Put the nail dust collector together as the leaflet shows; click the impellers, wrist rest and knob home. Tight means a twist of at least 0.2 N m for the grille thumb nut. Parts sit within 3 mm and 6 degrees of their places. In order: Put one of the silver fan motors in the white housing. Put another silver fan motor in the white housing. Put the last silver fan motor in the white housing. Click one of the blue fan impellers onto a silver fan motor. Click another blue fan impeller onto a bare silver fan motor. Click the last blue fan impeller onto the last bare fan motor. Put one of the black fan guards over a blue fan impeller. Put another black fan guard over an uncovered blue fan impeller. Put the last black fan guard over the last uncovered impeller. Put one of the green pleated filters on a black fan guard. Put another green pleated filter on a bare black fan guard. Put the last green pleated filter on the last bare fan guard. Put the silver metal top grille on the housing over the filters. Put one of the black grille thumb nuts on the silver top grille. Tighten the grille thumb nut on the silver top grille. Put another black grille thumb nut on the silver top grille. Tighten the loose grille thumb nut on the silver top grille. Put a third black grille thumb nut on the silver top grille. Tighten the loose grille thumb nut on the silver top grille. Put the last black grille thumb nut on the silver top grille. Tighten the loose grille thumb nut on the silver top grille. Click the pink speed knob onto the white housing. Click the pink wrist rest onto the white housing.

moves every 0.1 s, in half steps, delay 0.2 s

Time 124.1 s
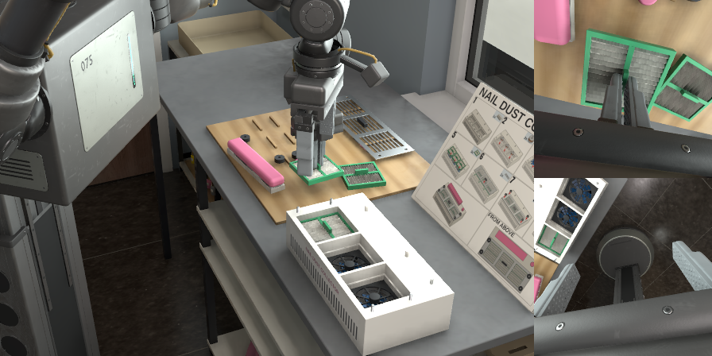C533 R516644486500600500469500405110e451552471 L525731621500600500589500545005e507632671

L516452381
L514464380500504500500e562472391
L514472380
L514482376498504499500
L514490374498504499500
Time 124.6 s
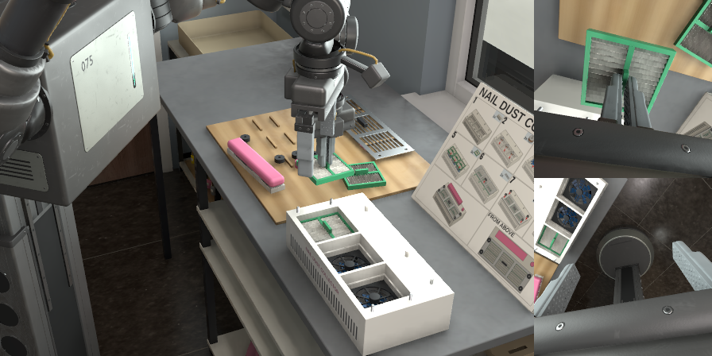C533 R517644486500600500469500405110e451553471 L529718596500600500590500543005e522624650

L516500377500504500500
L516504375500504500500e527500375
L516506377e519502380
L516506377498504499500e510506381
L513510378e503512382
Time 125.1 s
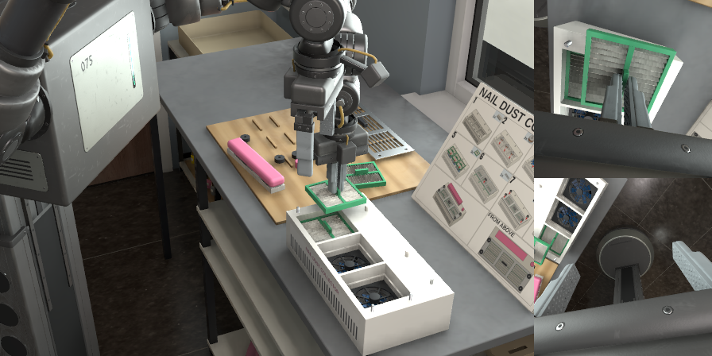C533 R517644486500600500469500405110e451552471 L532716566499600501592500540005e531623621

L514510385e496512388
L511512405501502498500e493512406
L509508430e492508430
L504506463
L503502488498502499500
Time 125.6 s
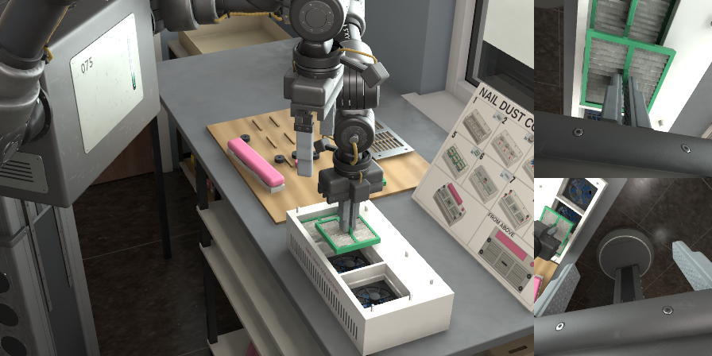C533 R517644486500600500469500405110e451553471 L536718537499600500592501538005e532625593

hold
hold
L500498500
hold
hold
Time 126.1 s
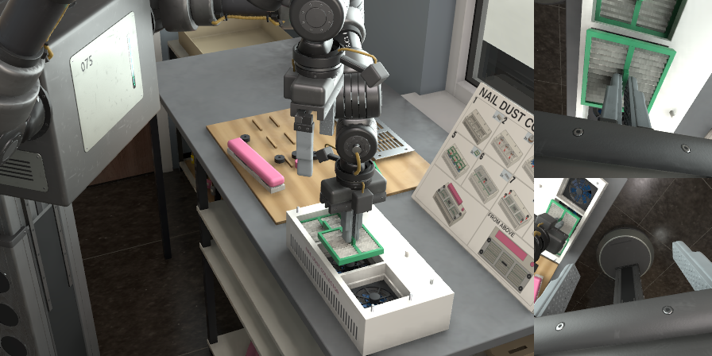C533 R516644486500600500469500405110e451553471 L536719533500600500593500537005e531626588

hold
L500512500
L501524498500498500500
L499526497
L502516496
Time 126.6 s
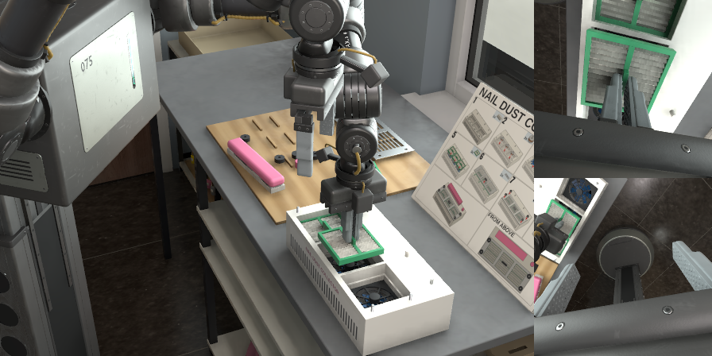C533 R516644486500600500469500405110e451553471 L537719533500600500593500537005e531626588

L501508498
hold
hold
hold
hold
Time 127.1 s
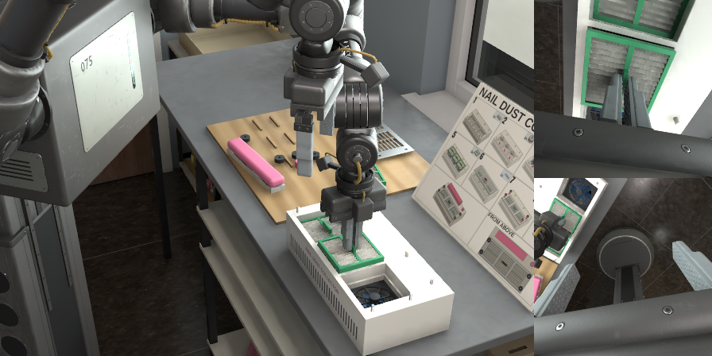C533 R516644486500600500469500405110e451553471 L537723532500600500593500538005e531629587

L500510500
L499520502
L499528502
L500526500
L501518498
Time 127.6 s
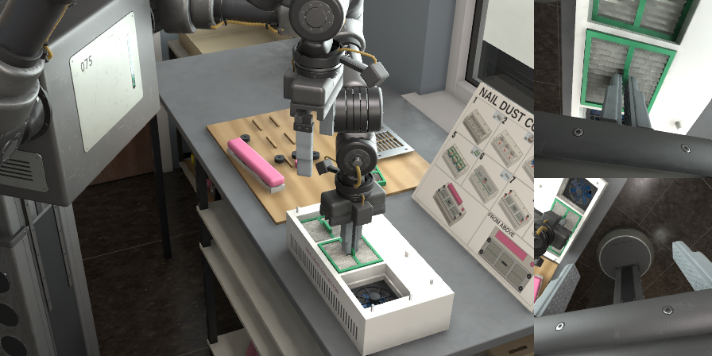C533 R516644486500600500469500405110e451553471 L536726532500600500593500538005e531630587

L500510500
hold
hold
hold
L500500500500500500517
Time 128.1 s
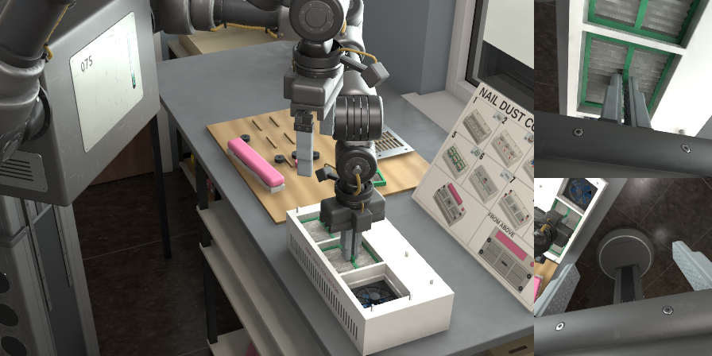C533 R516644486500600500469500405110e451553471 L537729532500600500593500538005e531633587

hold
hold
hold
L498500499
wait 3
L501480503500502500500
L503460510500506500500
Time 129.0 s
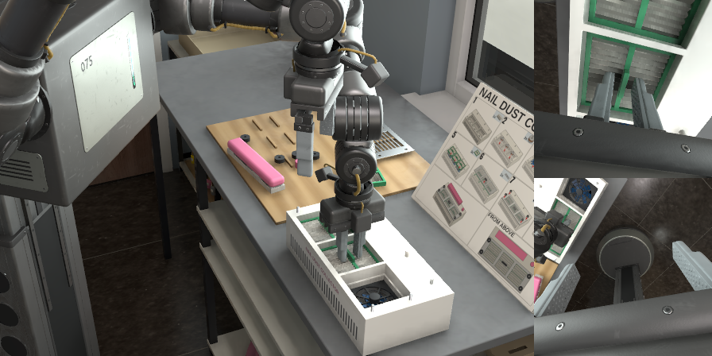C533 R516644486500600500469500405110e451553471 L536729532500600500593500538022e531633587

L505452530500516500500
L508464555500528500500e506462550
L512476572500536500500
L514484581500540500500
L512492583500542500500
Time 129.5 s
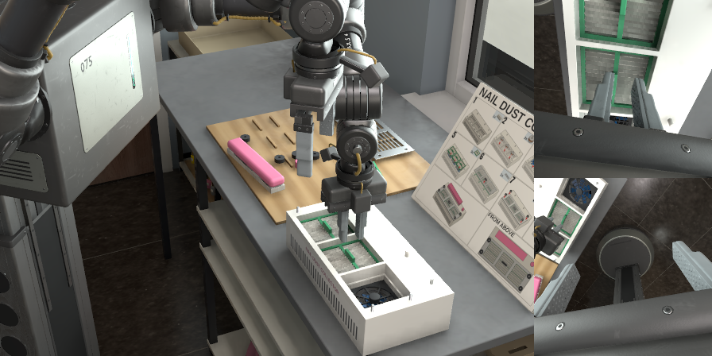C533 R516644486500600500469500405110e451553471 L538721539500600500597500525022e532627592

L513496581500542500500
L513498579502542501500
L513500579502542501500e495484569
L513502581500542500500e492484568
L513504581500540500500
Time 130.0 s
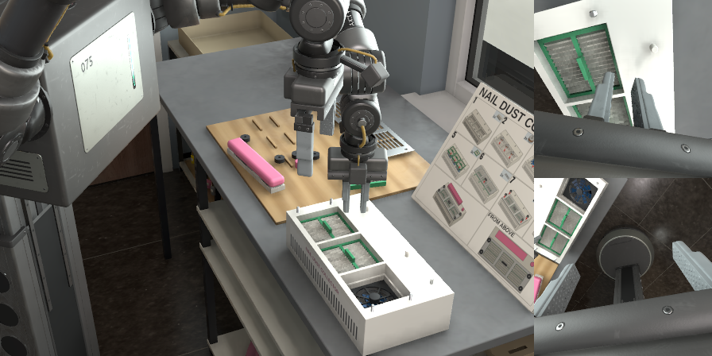C533 R516644486500600500469500405110e451553471 L541720559500600500600500490022e532623611

L513506581500540500500
L514508581500542500500
L513510581500542500500
L513512581502542501500
L513512581502542501500
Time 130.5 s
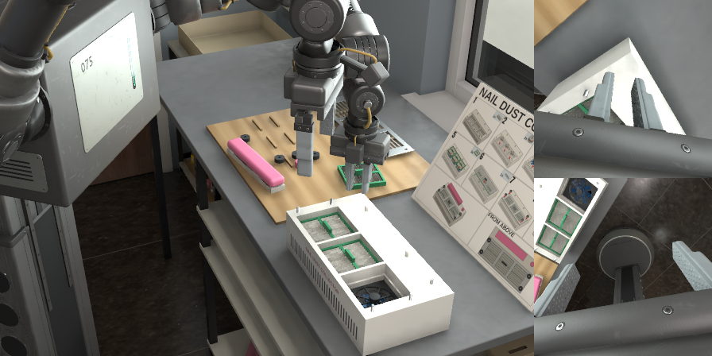C533 R516644486500600500469500405110e451553471 L544721577500600500591500460022e530621627

L514514581500542500500
L514514581500542500500e477516562
L513516581500542500500e476516559
L513516581500542500500e474514559
L513516581501542498500e471516560
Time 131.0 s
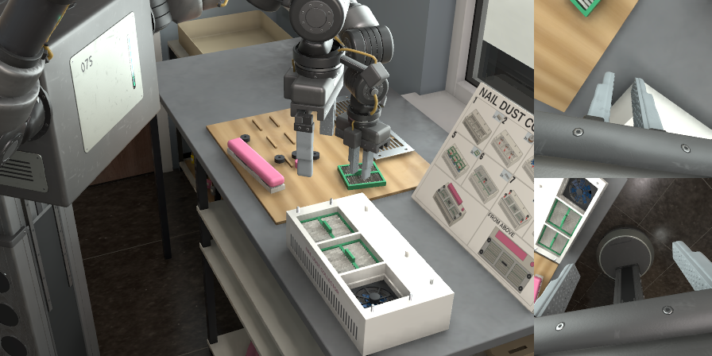C533 R516644486500600500469500405110e451553471 L548724598500600500569500428022e525622643

L513516579501542498500e472518553
L513516581500542500500
L513518581500542500500e471518549
L514514577500540500500e473518541
L511516563500534500500
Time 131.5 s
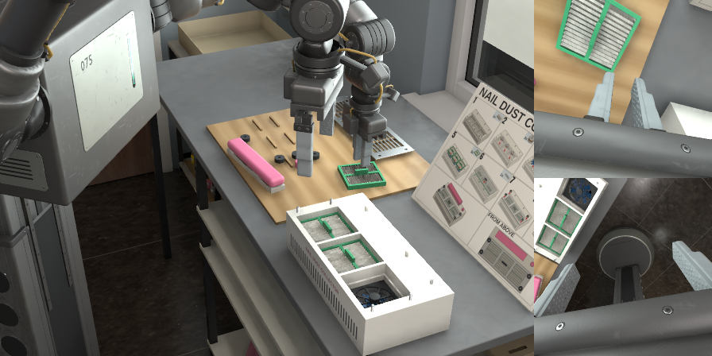C533 R516644486500600500469500405110e452552471 L551729618500600500540500408022e518626656

L507514546500524500500
L504508523501514498500
hold
hold
hold
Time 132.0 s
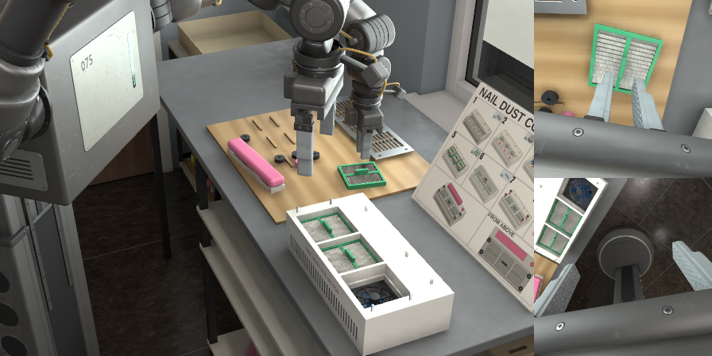C533 R516644486500600500469500405110e451552471 L553732630500600500519500402022e514629663

hold
L500518500
L500538500
L500554500500498500500
L501554498
L501540498
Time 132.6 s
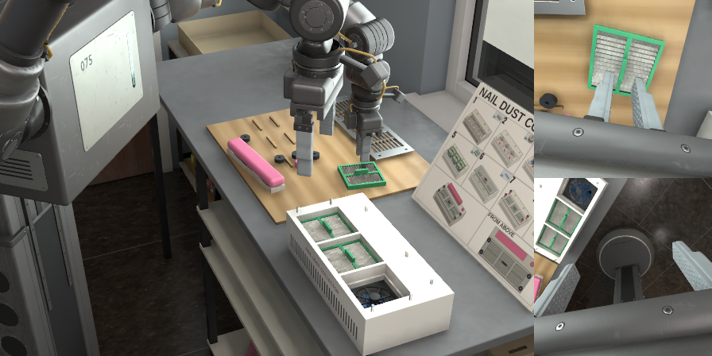C533 R516644486500600500469500405110e452552471 L553734630500600500519500402022e514631662

L500524500500500500500
L500510500
hold
hold
hold
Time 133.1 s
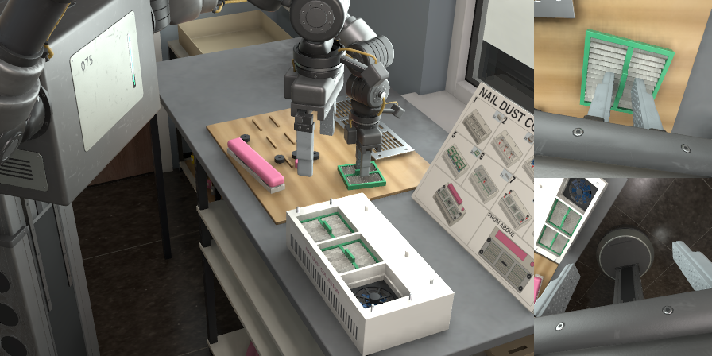C533 R517644486500600500469500405110e451552471 L553743630500600500520500402022e516636660

L500498500500500500478
hold
hold
hold
hold
hold
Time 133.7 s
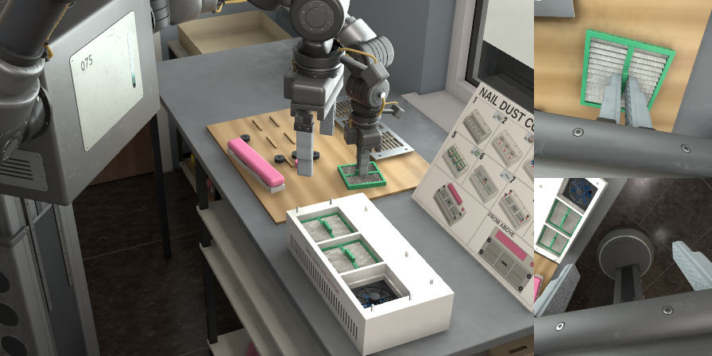C533 R516644486500600500469500405110e451552471 L553744629500600500520500402005e516636660

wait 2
L500480500
L499456497
L500430489500504500500
L497418475500508500500
L497422445500518500500e510452485
L495436416500528500500
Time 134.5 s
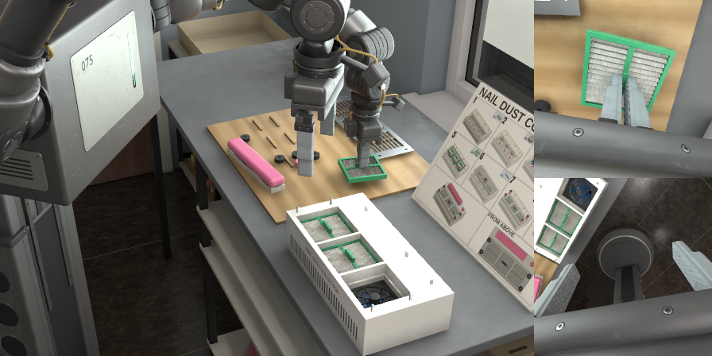C533 R517644486500600500469500405110e452552471 L553739629500600500520500402005e515632662

L495454396501534503500
L495462386499536502500
L493470385500538500500
L492472382500538500500
L491474384500538500500e537478409
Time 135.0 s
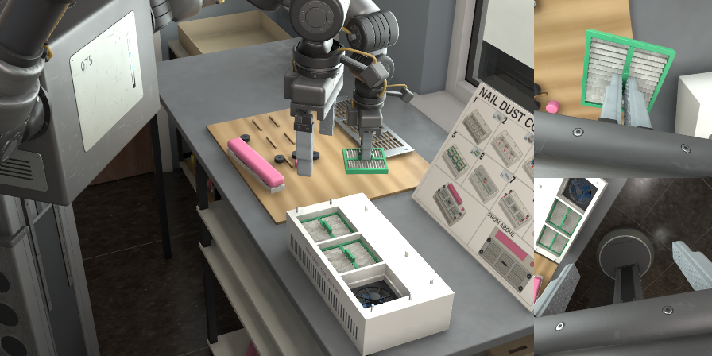C533 R516644486500600500469500405110e451553471 L552722610500600500497500400005e520623652

L494478383500538500500
L494484383500540500500
L493490380499540502500
L493494380498538499500
L494498383498538499500
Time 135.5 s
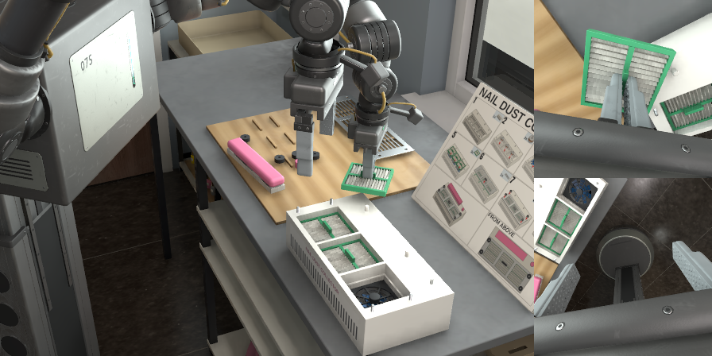C533 R516644486500600500469500405110e452552471 L550716581500600500465501406005e529619631

L494498381500538500500e508492389
L493500380500540500500
L494500381500540500500
L493502380498540499500
L494500383498538499500
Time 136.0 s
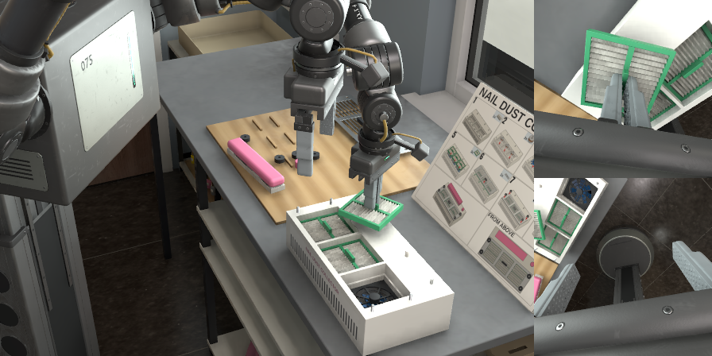C533 R516644486500600500469500405110e451552471 L548716552500600500436500423005e532618604

L492500382498538499500
L494500383501538498500
L493502389501536498500
L495500407501530498500
L497500434498522499500
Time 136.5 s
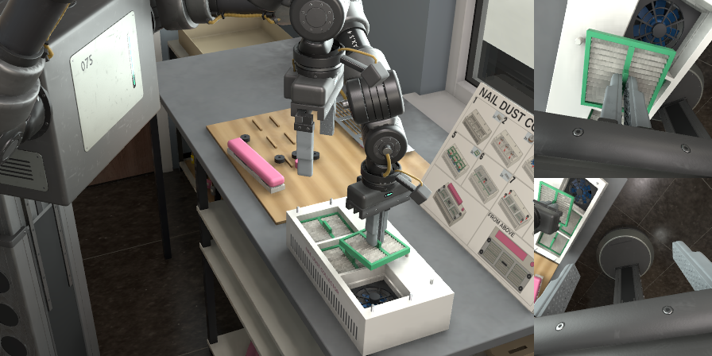C533 R516644486500600500469500405110e451552471 L547716524500600500415500448005e527620576

L497500464498512499500
hold
hold
hold
hold
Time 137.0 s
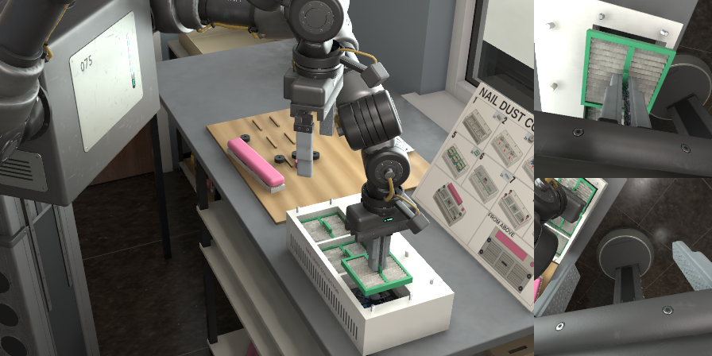C533 R516644486500600500469500405110e451552471 L546716509500600500407500462005e521622561

hold
L500514500
L500526500
L500532500
L501526498500502500500
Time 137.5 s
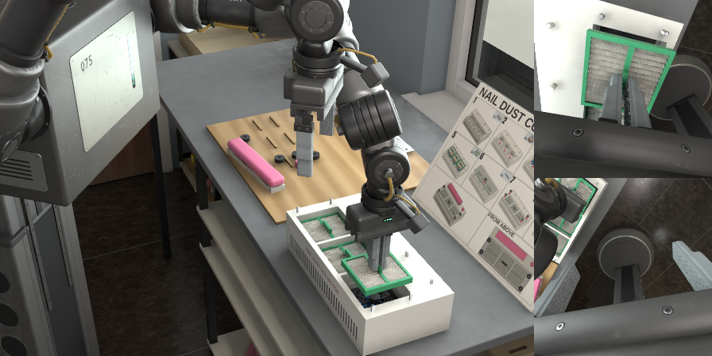C533 R516644486500600500469500405110e451552471 L546716509500600500407500462005e521622561

L500520500
L498512499
L500504500
L500502500
hold
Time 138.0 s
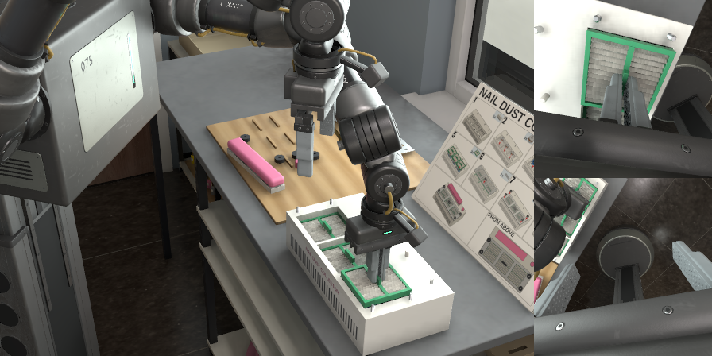C533 R516644486500600500469500405110e451552471 L546723509500600500407500463005e520627559

hold
hold
L500510500
L500520500
L500528500
L500526500
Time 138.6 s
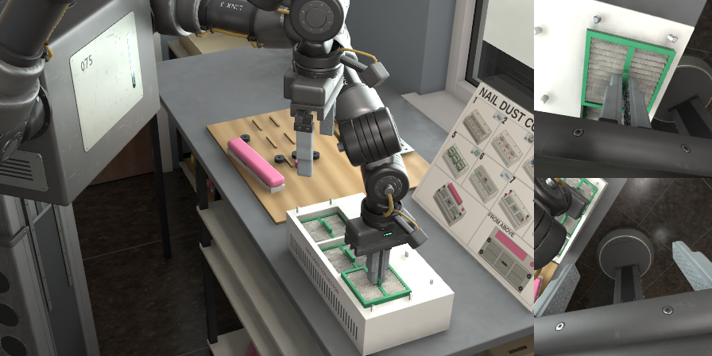C533 R516644486500600500469500405110e451552471 L546724509500600500407500463005e520627559

L500518500
L500510500
hold
hold
hold
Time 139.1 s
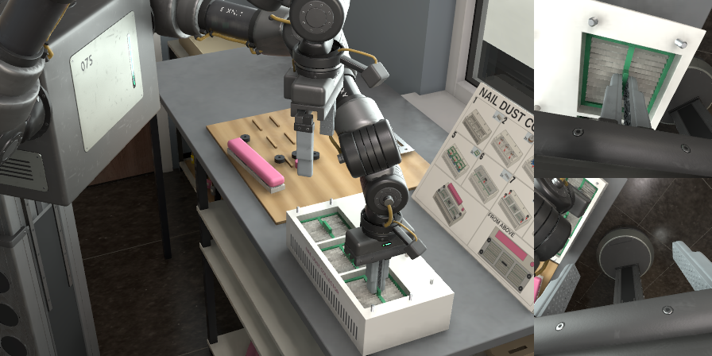C533 R516644486500600500469500405110e451552471 L546729509500600500407500463005e520631558

L500500500500500500521
hold
hold
hold
hold
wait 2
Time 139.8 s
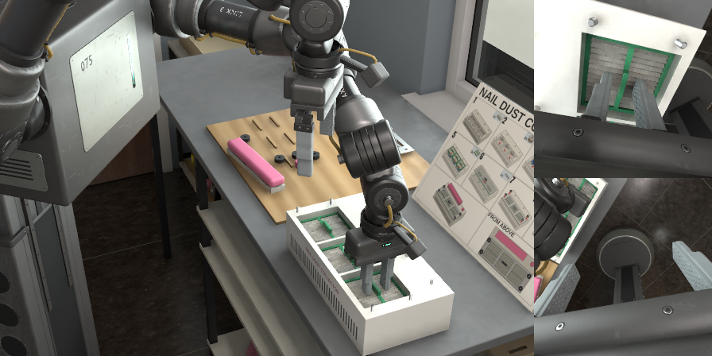C533 R516644486500600500469500405110e451552471 L546729509500600500407500463026e520631558

hold
L500480506500496500500
L500462515500492500500
L502454538500482500500
L503464562500470500500
L506476580500462500500
L508486585500458500500
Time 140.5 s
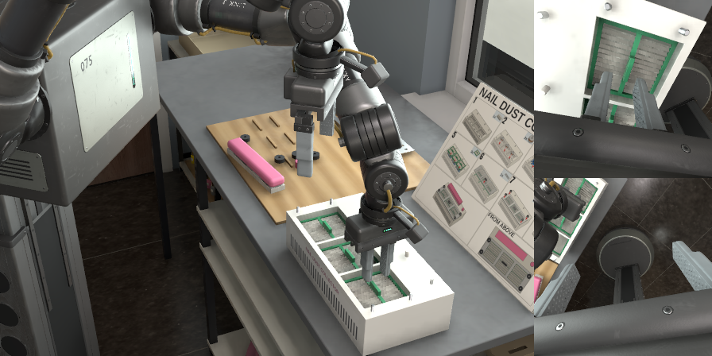C533 R516644486500600500469500405110e451552471 L546723513500600500410500456026e522627563

L508492587501456503500e527486587
L506496587501456503500
L506496587500456500500
L505498588500458500500
L505500588500458500500
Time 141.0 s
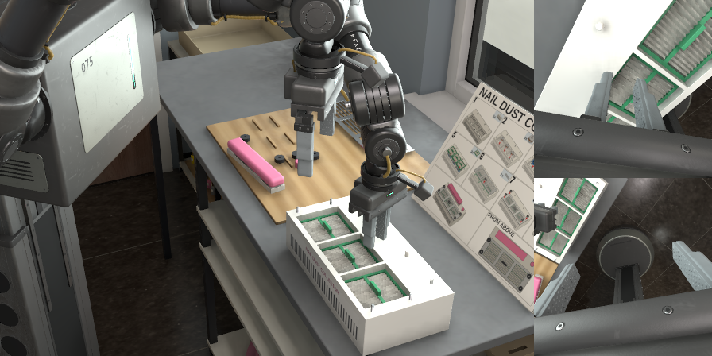C533 R517644486500600500469500405110e451553471 L548720532500600500429500430026e530623584

L507502589501456503500
L508500587500456500500
L507500585500458500500
L506502587500458500500
L505504588502456501500
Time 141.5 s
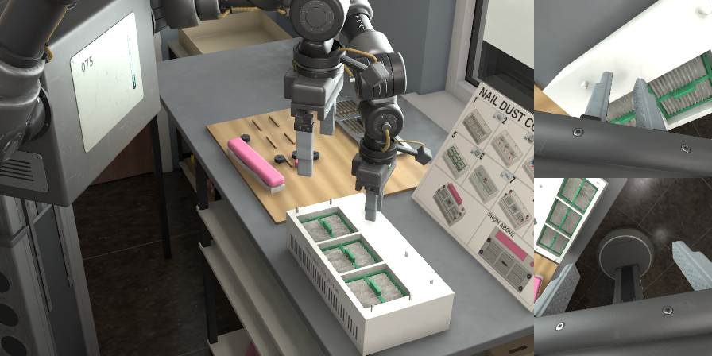C533 R517644486500600500469500405110e451553471 L550720555500600500462500407026e532624605

L505504588502456501500
L505506588500456500500
L507506585500458500500e484502576
L506506587500458500500e481498572
L507506585500458500500
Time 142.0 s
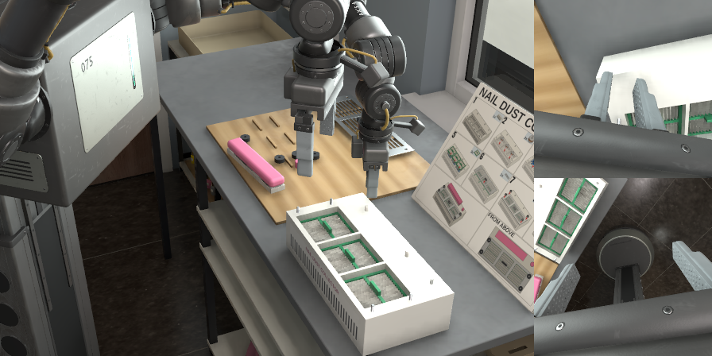C533 R516644486500600500469500405110e451553471 L551721574500600500495500400026e531625625

L506508587500458500500
L508508587500456500500
L508506587500456500500
L506508587500458500500
L505508588500458500500
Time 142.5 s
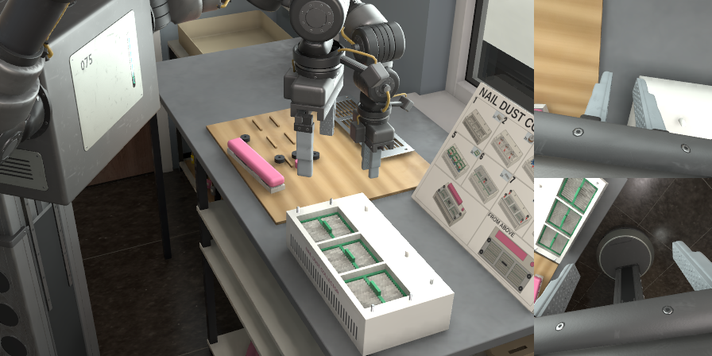C533 R516644486500600500469500405110e452552471 L553723598500600500534500406026e525626643

L506508587500458500500
L506508587502456501500
L506508587502456501500
L506508587500456500500
L508508587500456500500
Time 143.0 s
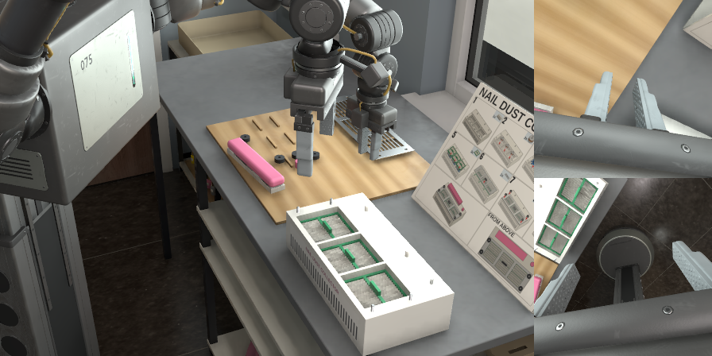C533 R516644486500600500469500405110e452552471 L554725619500600500565500424026e518629657

L508510587500456500500e472500536
L507508585500458500500
L507508585500458500500
L506508587500458500500
L506508587500458500500
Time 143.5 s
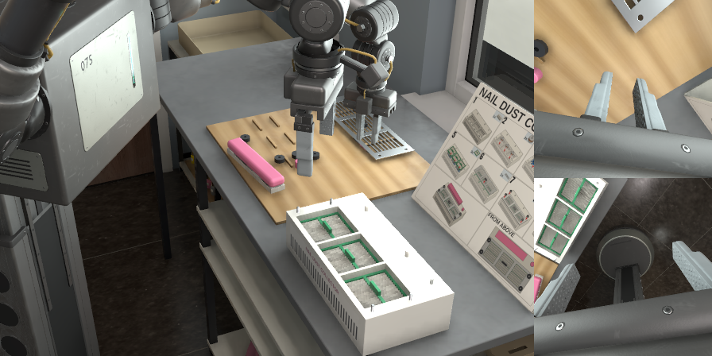C533 R516644486500600500469500405110e452552471 L556727640500600500588500453026e510630667

L506508587503458499500
L506508587503456499500
L506508587500456500500
L506508587500458500500
L506508587500458500500
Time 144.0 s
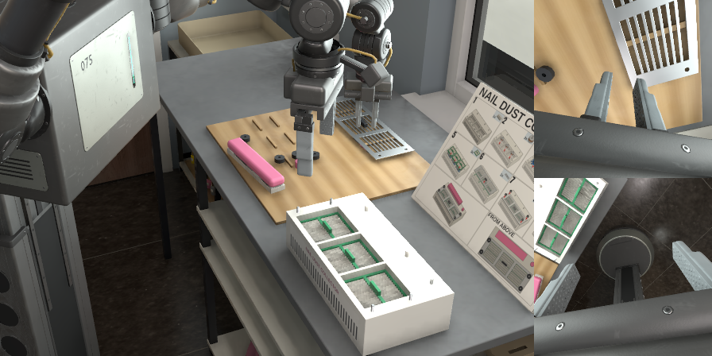C533 R516644486500600500469500405110e452552471 L558729661500600500599500488026e505632673

L508508585501458498500
L508508587501456498500
L505508582502458501500
L503508566502466501500
L504508549502476501500
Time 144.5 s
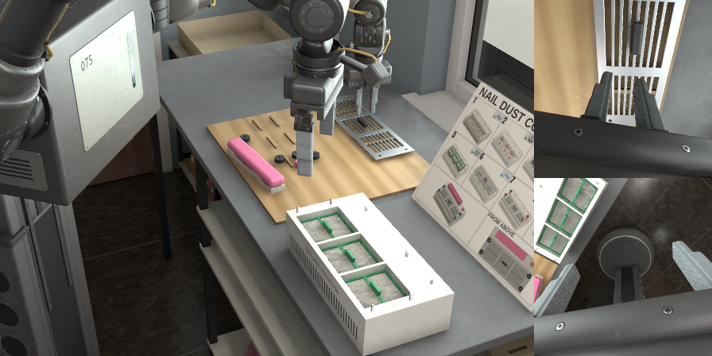C533 R516644486500600500469500405110e452552471 L559731683500600499597500524026e504635674

L502504527501488498500
hold
L500498500
L501498498500500500500
hold
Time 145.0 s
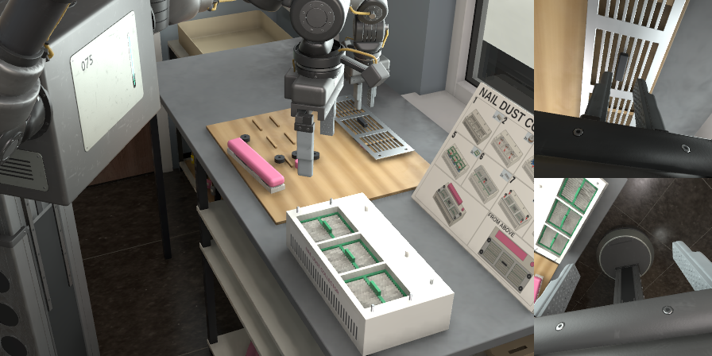C533 R517644486500600500469500405110e452552471 L560732691500600500593500538026e506639671

hold
L500520500
L498540499500498500500
L498554499
L498552499
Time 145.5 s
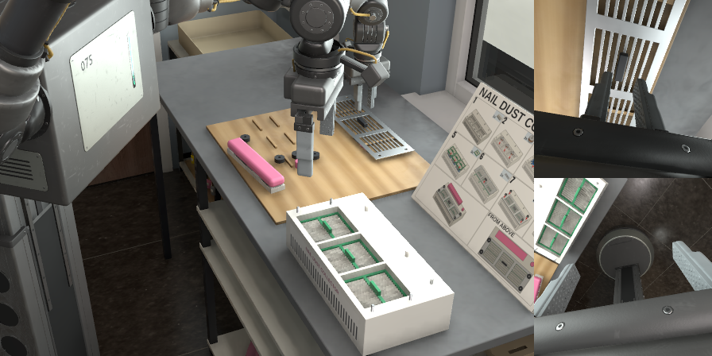C533 R516644486500600500469500405110e452552471 L560734691500600500592500538026e507639670

L500540500
L500524500e503512493
L500510500
hold
hold
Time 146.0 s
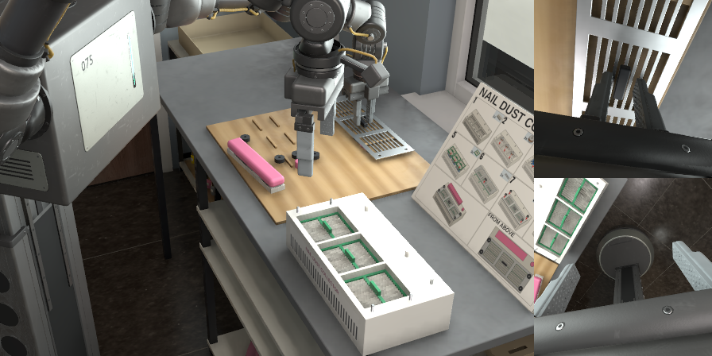C533 R517644486500600500469500405110e451552471 L560744691500600500592500539026e509647666

hold
L500498500500500500474
hold
hold
hold
hold
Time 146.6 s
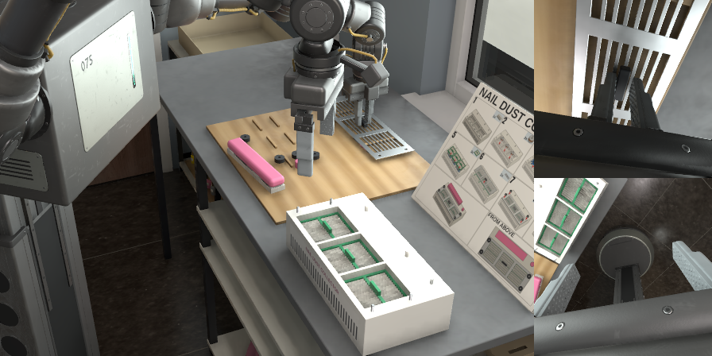C533 R517644486500600500469500405110e451552471 L560744691500600500592500539018e509646667

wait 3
L500478500
L499456497
L493432484
L485426464
L473434433
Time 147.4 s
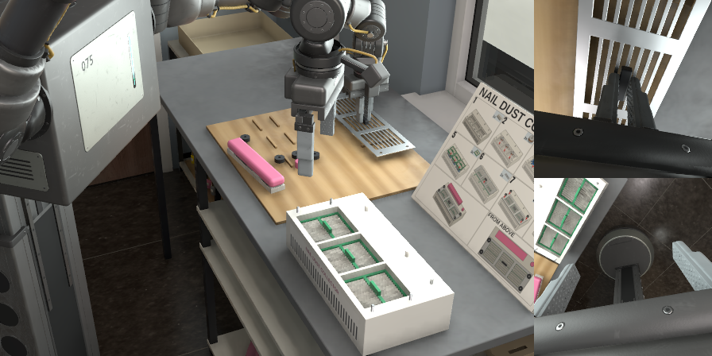C533 R517644486500600500469500405110e451553471 L560741691500600500592500539011e508644668

L464450408
L460464391
L460472386e481482520
Re503498499 L461478383e493486506
L464480382e505488498
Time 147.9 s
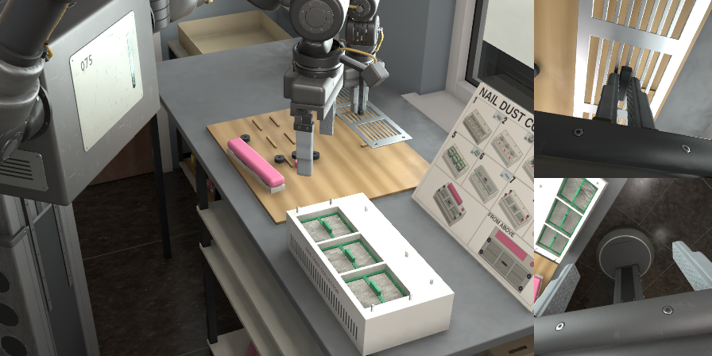C533 R516644486500600500469500405110e451553471 L554727675501600500592499539011e498634679

L465484380
L468482381499502502500
L471484380
L471486380
L473488377e550486451
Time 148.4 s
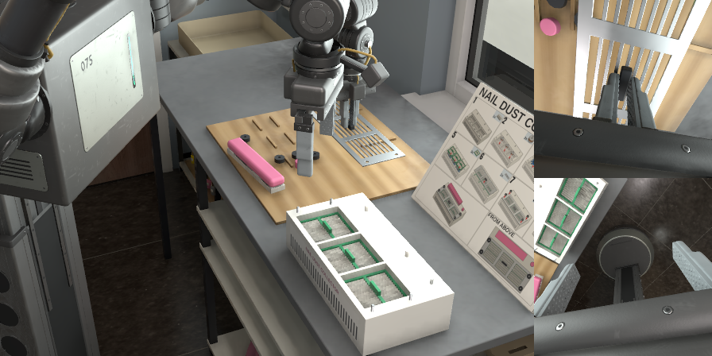C533 R516644486500600500469500405110e451553471 L545722647501600500592499539011e499631679

L476488378e558478442
L479488377e563472431
L481490378e564478418
L483490378e561482413
L484492379e558492405
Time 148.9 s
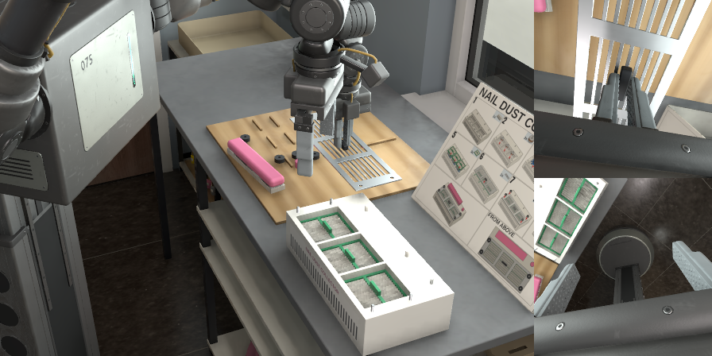C533 R516644486500600500469500405110e452553471 L540720621500600500592500538011e511628666

L487494378e554498399
L489498379e550490393
L492498376e546480383
L496498377e538480380
L498498378
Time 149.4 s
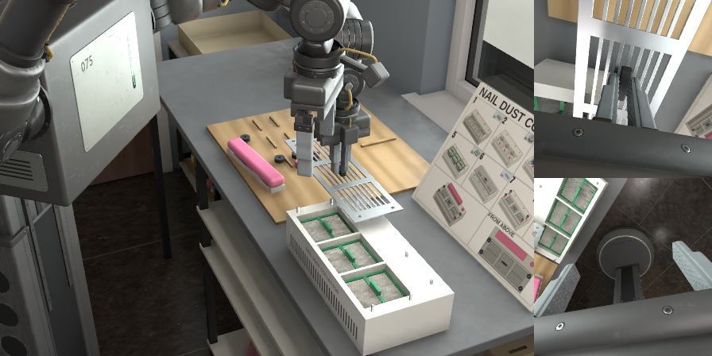C533 R516644486500600500469500405110e451553471 L536718591500600500592500538011e525626642

L498498378
L500498377
L502500378
L504500379
L506498384e495500390
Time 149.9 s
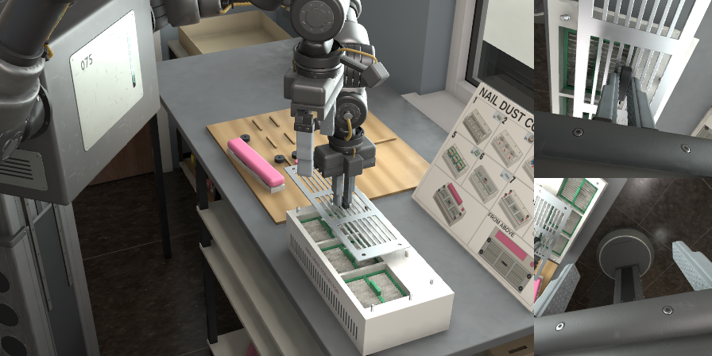C533 R517644486500600500469500405110e452552470 L535718558500600500592500538011e532624613

L505500407
L506500433
L503500467498502499500
L503498488
hold
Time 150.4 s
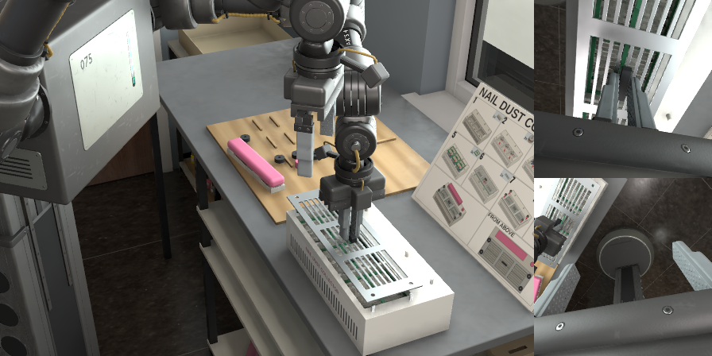C533 R516644486500600500469500405110e452552470 L536719533499600500592500538011e531626589

hold
hold
hold
L500508500
L499518502
